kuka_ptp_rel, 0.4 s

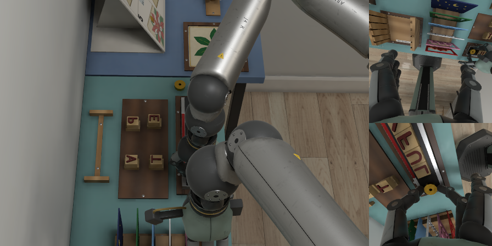R joints 104 51 -118 117 -71 -1 -3, 457 -264 35, 1 -1 -100, -93 38 -1, 26, tips 0 -23 145, 23 85 142, 0 21 147, -23 84 142. L joints 131 4 -114 96 -65 39 -88, 485 -28 250, 0 0 -100, 0 -100 0, 126, tips 0 76 145, 23 -74 147, 0 -74 147, -23 -74 147. Torso joints 708. Base. Camera 597 361 1214, -9 -54 -84, -99 9 5

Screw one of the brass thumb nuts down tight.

R: PTP_REL {A1 2.32, A2 -0.77, A3 -3.59, A4 0.19, A5 2.55, A6 0.53, A7 -47.38}
R: GRIP(30.7)
R: SET_thumb({thumb_x 0.0, thumb_y -1.5, thumb_z 0.1})
R: SET_index({index_x 0.0, index_y 13.3, index_z -9.4})
R: SET_middle({middle_x 0.0, middle_y 1.4, middle_z 0.5})
R: SET_ring({ring_x 0.0, ring_y 13.6, ring_z -9.6})
L: PTP_REL {A1 -0.16, A2 0.00, A3 -0.06, A4 0.05, A5 0.09, A6 -0.18, A7 0.06}
SET_torso({t1 1.5})
